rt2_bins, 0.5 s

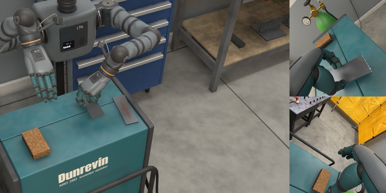R 478 -268 257, 0 0 -100, 100 0 0, 96, tips 15 -12 123, 21 106 124, 4 106 125, -13 107 122, -28 104 102. L 435 -89 68, 0 0 -100, -1 100 0, 33, tips 14 -22 124, 24 -69 125, 7 -72 125, -11 -43 56, -22 -42 51. Camera 1547 -661 1339, -57 42 -70, 51 85 9

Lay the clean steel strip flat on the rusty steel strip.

0 128 128 128 128 128 128 0 128 128 128 128 128 128 128 128 128 128 128 128 128 128 128 154 203 128 128 128 119 206 128 128 128 128 128 128 128 128 128 128 128 128 128 128 128
